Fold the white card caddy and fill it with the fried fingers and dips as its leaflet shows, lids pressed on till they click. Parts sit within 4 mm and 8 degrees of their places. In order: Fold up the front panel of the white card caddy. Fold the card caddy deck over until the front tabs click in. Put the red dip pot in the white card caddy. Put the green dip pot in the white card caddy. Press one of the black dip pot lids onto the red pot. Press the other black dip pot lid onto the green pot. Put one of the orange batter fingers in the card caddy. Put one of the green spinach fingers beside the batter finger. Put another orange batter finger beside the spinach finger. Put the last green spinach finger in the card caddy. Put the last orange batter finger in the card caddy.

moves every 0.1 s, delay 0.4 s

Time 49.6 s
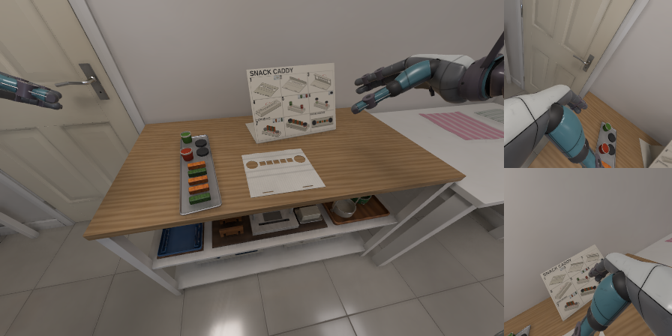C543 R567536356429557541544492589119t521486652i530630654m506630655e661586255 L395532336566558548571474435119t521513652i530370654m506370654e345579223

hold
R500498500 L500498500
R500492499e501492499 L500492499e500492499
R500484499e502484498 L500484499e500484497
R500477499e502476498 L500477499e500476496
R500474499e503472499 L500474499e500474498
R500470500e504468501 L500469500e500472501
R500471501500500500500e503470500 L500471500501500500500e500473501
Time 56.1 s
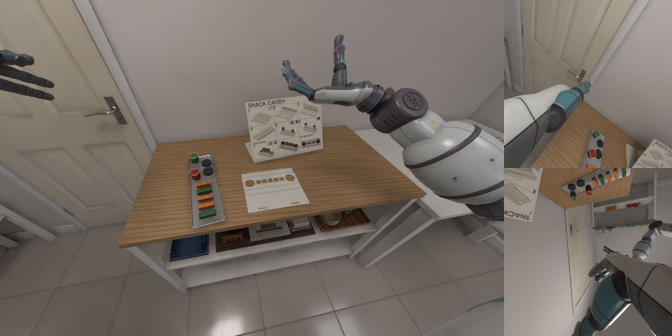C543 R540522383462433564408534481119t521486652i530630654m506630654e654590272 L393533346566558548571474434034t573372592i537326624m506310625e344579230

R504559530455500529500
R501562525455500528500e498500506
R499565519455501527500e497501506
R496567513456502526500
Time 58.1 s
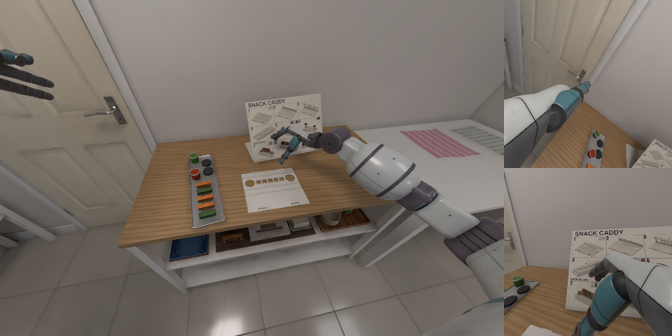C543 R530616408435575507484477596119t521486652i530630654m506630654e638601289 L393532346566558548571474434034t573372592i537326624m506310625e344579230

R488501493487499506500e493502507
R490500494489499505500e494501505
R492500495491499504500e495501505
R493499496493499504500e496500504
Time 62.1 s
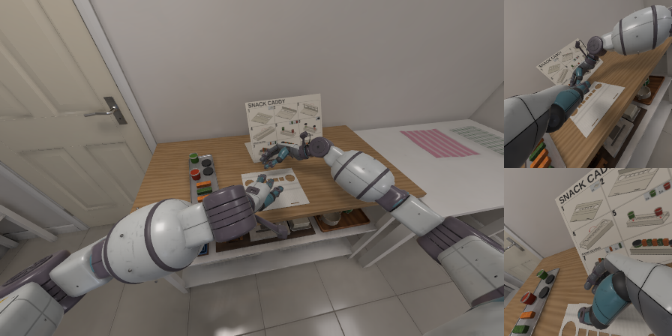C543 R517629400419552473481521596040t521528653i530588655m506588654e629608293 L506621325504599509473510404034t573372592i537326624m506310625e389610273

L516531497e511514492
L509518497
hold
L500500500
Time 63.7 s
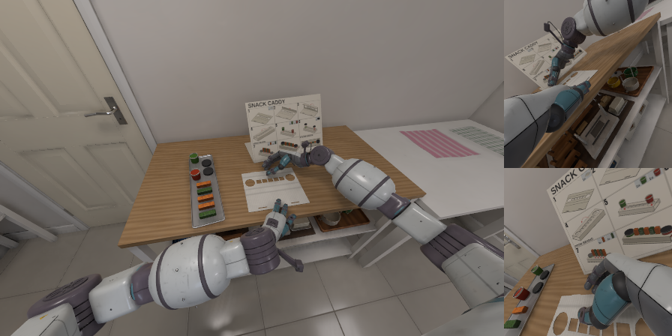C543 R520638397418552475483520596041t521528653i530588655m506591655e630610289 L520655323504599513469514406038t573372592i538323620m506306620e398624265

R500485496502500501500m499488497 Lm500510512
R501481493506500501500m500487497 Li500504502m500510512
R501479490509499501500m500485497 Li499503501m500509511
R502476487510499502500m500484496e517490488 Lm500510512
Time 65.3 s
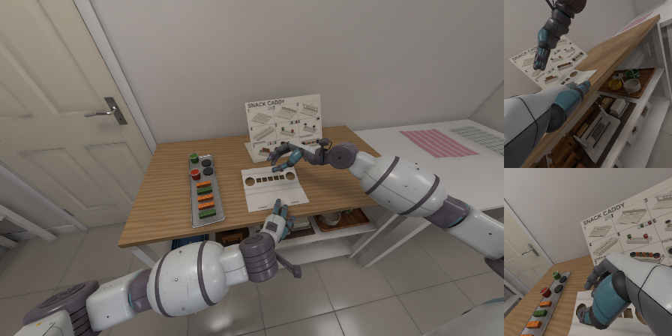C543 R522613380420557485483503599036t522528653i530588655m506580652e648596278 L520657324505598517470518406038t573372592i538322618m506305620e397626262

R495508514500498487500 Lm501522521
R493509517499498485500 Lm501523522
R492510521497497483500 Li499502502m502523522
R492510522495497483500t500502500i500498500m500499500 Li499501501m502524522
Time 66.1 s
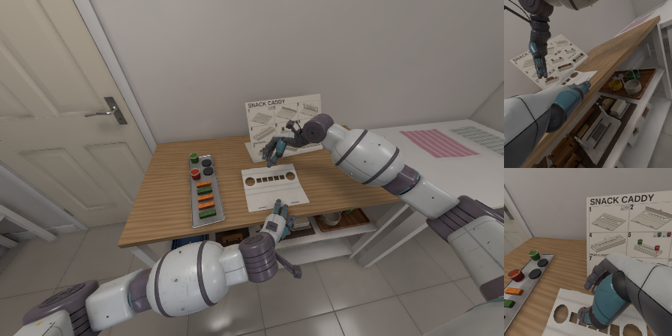C543 R518620394451584476482517597040t522528653i530588655m506588654e632596301 L520656324506598518469519407036t573372592i538324621m506308623e397626262

R496517510493494483500t500503500m500496500
R497518507493494484500t500501500i500499500m499500500 Lm502527524
R497517505494495485500t500507498i500495498m500498499 Li498500500m502528525
R497515504496495487500t500501500i500499500m500499500 Li498500499
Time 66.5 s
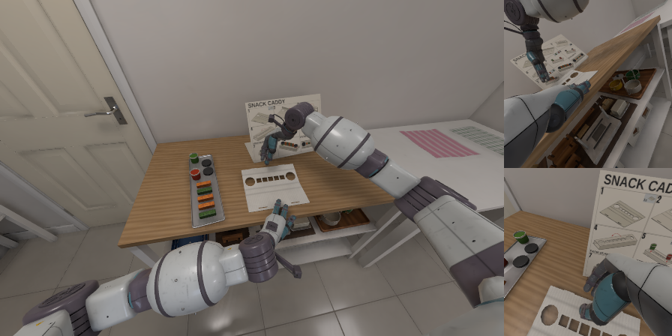C543 R516625401473589464483533593026t522535653i530581655m506581654e617593315 L520656324505598518469519407036t573372592i538324621m506308623e397626262

R498509503498497492500t500503500i500497500 Li498499499m502529525
Rt501508498i500495499m500497499
R501500501500500499500t500499500i500501500m500499500 Lm501530525
Lm501530525
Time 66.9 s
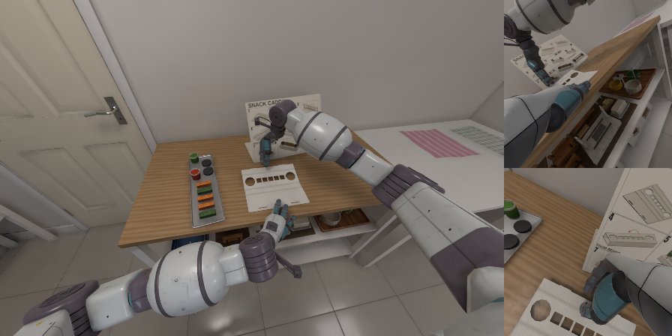C543 R516632402496589454484545588018t522539653i530576654m506579654e605591325 L520656324505598518469519407036t573372592i538324621m506308623e397626262

Rm500501501 Lm501530525
Li500501500m501530525
Li501501500m500530525
R500502501
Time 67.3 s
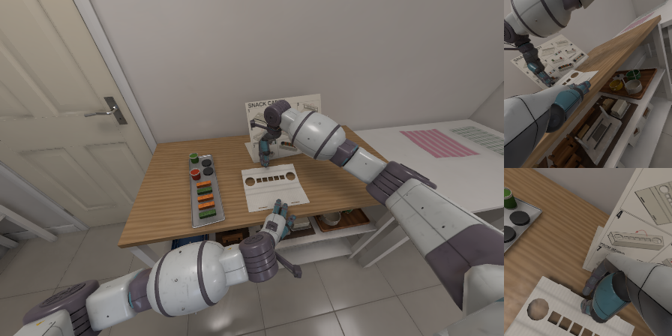C543 R516633403501588453485547587012t522542652i530574654m506576654e601590327 L520656324505598518470519407036t573372592i536322619m507309624e397626262

R500503502 Li501501501m500530526
Li501500500m500531526
hold
hold
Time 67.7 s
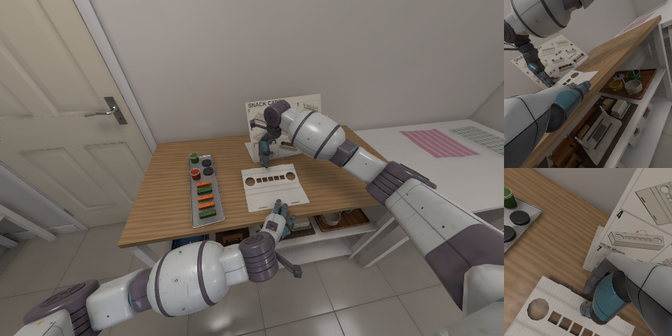C543 R516633403501588453485547587018t522538653i530577654m506577654e601590327 L520656324505598519470519407036t573372592i536323619m507310624e397626262

R501511500499499499500 Li500499500
R503519498 Lm500532526
R504519491503499500500e513505491
R505510485509499501500
R504504485514500502500
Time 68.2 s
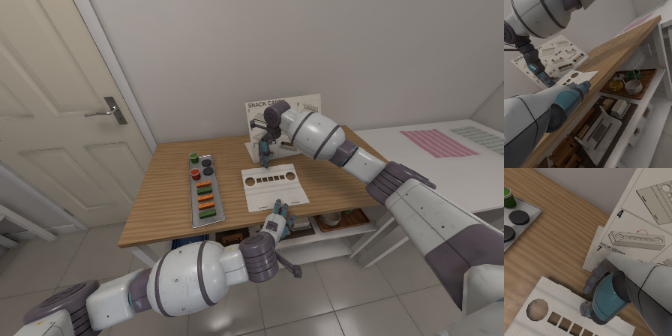C543 R516634403501588453485547587018t522538653i530577654m506577654e601590327 L520656324505598519470519407036t573372592i537323619m507309625e397626262

R502503489516500503500 Lm499532526
R501503494517500504500t500500501
R501504495517500504500
R501505494518500504500t500500501 Lm500533526
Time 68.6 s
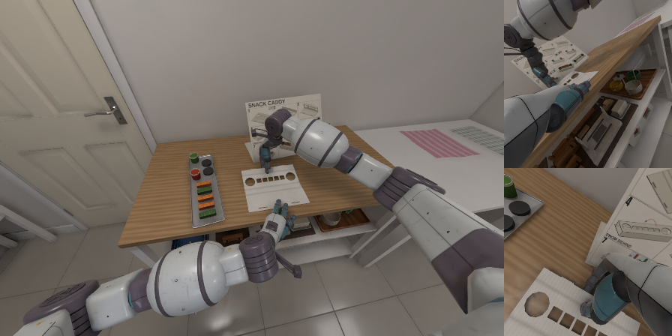C543 R518640399502591459484541590018t522538653i530577654m506577654e606592324 L520656324505598519469520407036t573372592i537322619m507310625e397626262

R501505494518500503500i500496499
R502506493517500503500
R502505492517500504500i500494499
R502504492517500504500i500493499m500498499e520505479 Lm500533526
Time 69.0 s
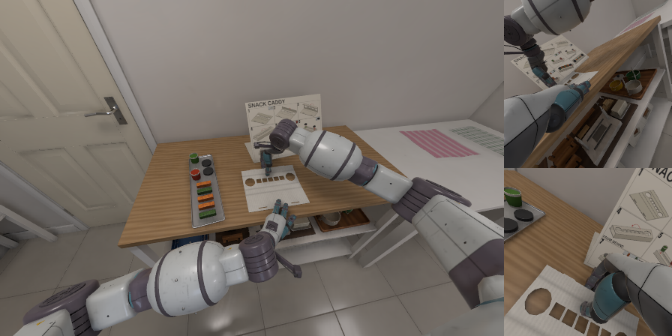C543 R518640397498598483483517597020t521539653i530580655m506578655e616594316 L520656324505598519469519407036t573372592i537322619m506310625e397626262

R502504492517500503500i500493498e518505479
R502504490518500503500t500495501i500492498m500497499
R502504487518500503500m500497498
R503504486514500503500t499492501i500493498m501497498 Lm500532526
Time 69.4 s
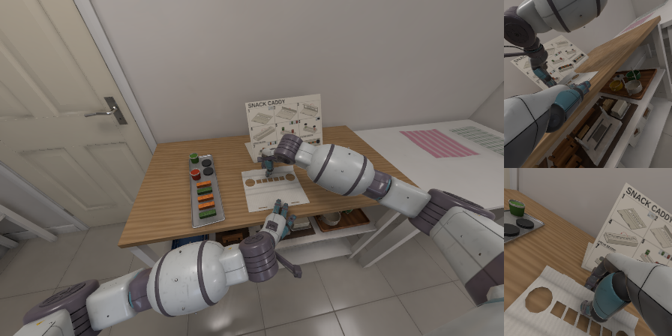C543 R518640396493600506482493598017t521542653i530581656m506579655e624597308 L520656324505598519469520407036t573372592i537322619m506310625e397626262

R502503487t499490502
R502503490497500499500t499489502m501496499
R502504493488500497500t499490502i500493498 Lm500531525
R501504496484500497500t499490502
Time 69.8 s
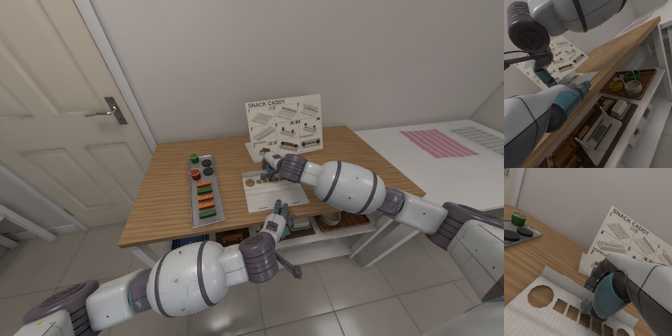C543 R519639393489595530483469594013t522545652i530578655m506579655e631599299 L520656324506598519469520407035t573372592i537322619m506311626e397626262

R501504497484500497500m499495498
R501504498484500497500e492491516 Lm499530524
R501504498484500497500t500502499i499492497m499493497e491491517
R501505499484500497500t501505499m500492497
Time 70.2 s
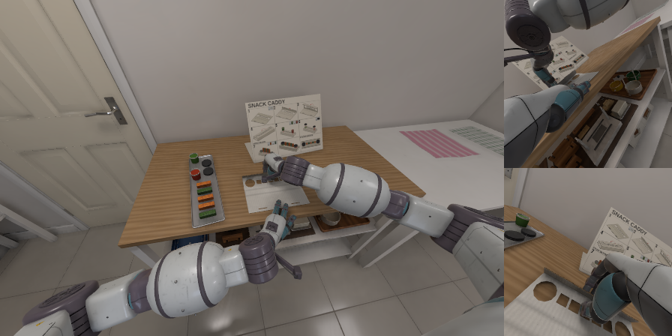C543 R519639389490597524483475595020t521538653i530578655m506579655e633599297 L520656324506598519469520407035t573372592i537322619m507311627e397626262

R501506499483500496500t501506499m500491497 Lm499529524
R500507499484500497500i499497499m501490496
R500507499486500497500i500503502m501489497
R500506500491501498500i500506502m501492498
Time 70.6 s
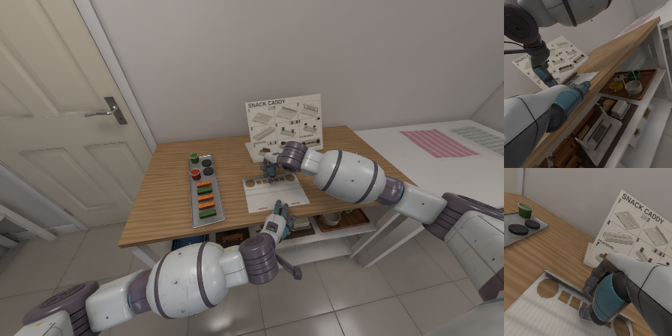C543 R520639388494600504482495598024t521534654i530575654m505581655e630595303 L521656324506598520469520407035t573372592i537322619m507311627e397626262

R501503501t500498500i501508502m500499500
R501496501t500494500i501513502m500510502 Lm499529524
R501489503499500500500t500491500i501518501m500516502
R499486511498500500500t500491500i500519501 Lm500528523
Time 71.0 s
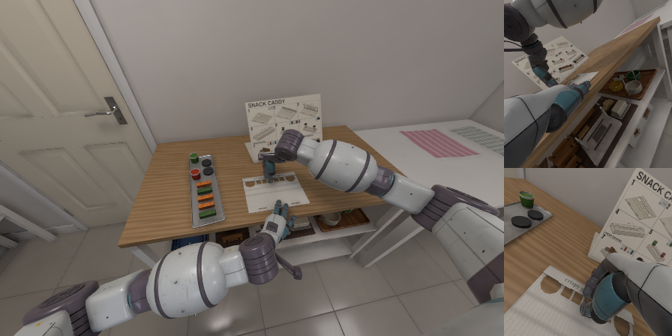C543 R520640387498599486482514597013t522538653i529572653m506572652e625594309 L520656324505598520469520407035t573372592i537322619m506311626e397626262

R498489519496500500500i500507500m500513502
R498496525494500499500i500499500m500508501
R498502525493500498500m500503501
R500511517494500498500m500499500
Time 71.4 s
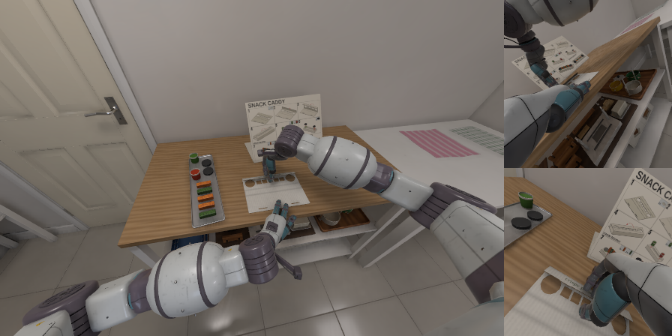C543 R520636387498599484482515597032t521532653i530587655m506581653e624593310 L520656324505598519469520407035t573372592i537322619m506311626e397626262

R501516507496500499500 Lm499527523
R503514501
Lm499527522
R500502501
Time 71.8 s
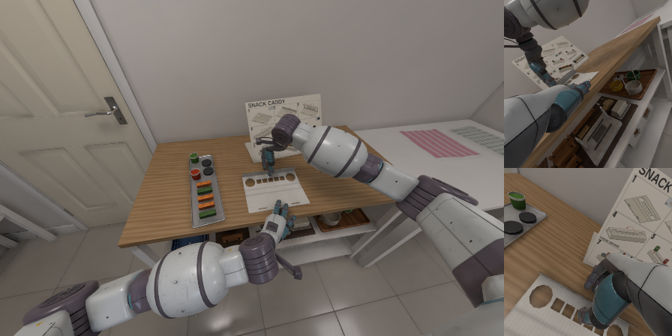C543 R519635395499597476483524596042t521528653i530589655m506591655e618592316 L521656324505598519469520407035t573372592i537322619m507311626e397626262

Re502497500
hold
Lm499526522
R501502500
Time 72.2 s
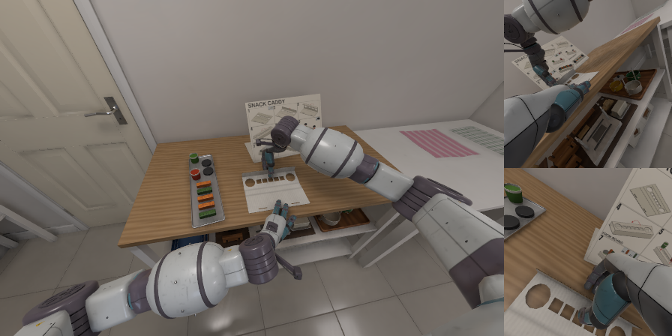C543 R520639395500596474483526595041t521527653i530589655m506589655e616593316 L520656324505598519469520407035t573372592i537322619m506311626e397626262

R501502494
R501502488
R502499485
R502494487 Lm499525521
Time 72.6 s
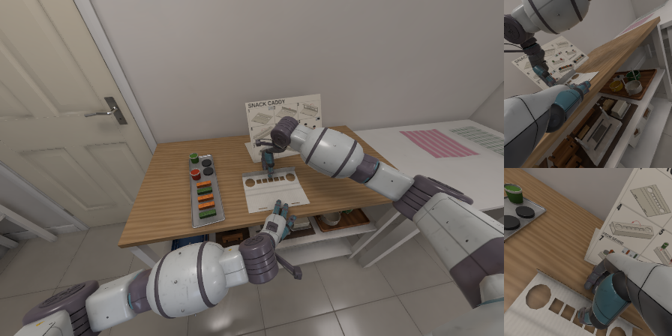C543 R520639395500597474483526595041t521527653i530589655m506589655e616593317 L520656324506598519469520407035t573372592i537322619m506311627e397626262

R501486490497500500500
R501480491494500499500
R501476489489499498500i499497500m500497499
R502476486485499498500i499496500m500496499
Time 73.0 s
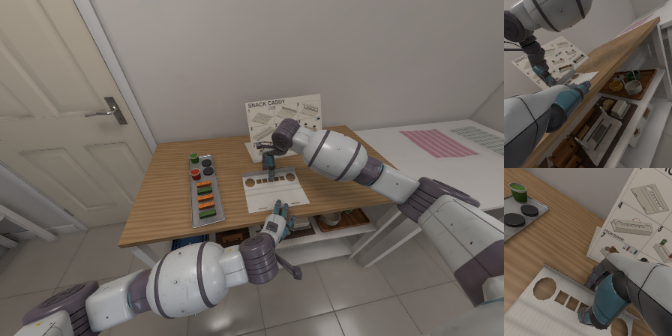C543 R520638390500597474483525595041t521527653i530589655m506589655e619593315 L520656324506598519469520407035t573372592i537322619m506311626e397626262

R503479483482500497500m500495499
R504483481481500496500i500496499
R503488482481500496500m500497500e488491512 Lm499525521
R503495483480500496500t500501500m500499500e491488512
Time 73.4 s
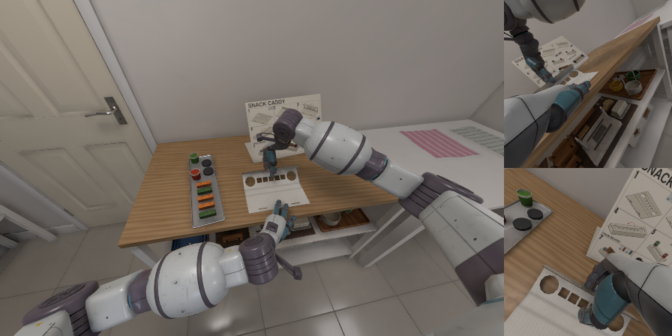C543 R521629386501594466483534592043t521527653i530591655m506591655e619590316 L521656324506598519469520407035t573372592i537322619m506311626e397626262

R503500484480500496500i500499500e492485513
R503504486479500496500t501508499i500496500m500498500e492486512 Lm499524521
R503509488480500496500t500506499i500497500m500498500e491487511
R502515492482500497500e489490510
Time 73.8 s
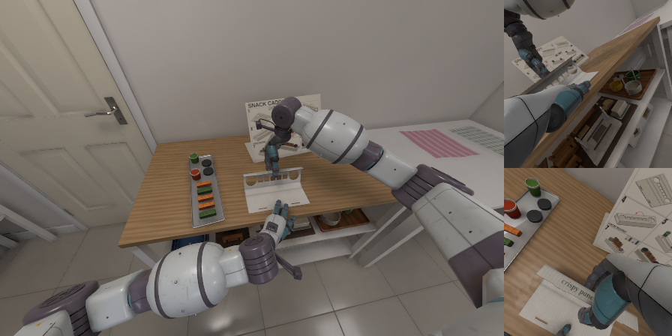C543 R522623377505582443485557581039t521527653i529587654m506588654e615587321 L520656324505598519469520407035t573372592i537322619m506311626e397626262

R501521500487500498500t500503500i500498500m500498500e489492510
R499525509492500499500e489493509 Lm499525522
R498529514499500499500e491498506
R498526517505500501500t500507499i500499500m500500501
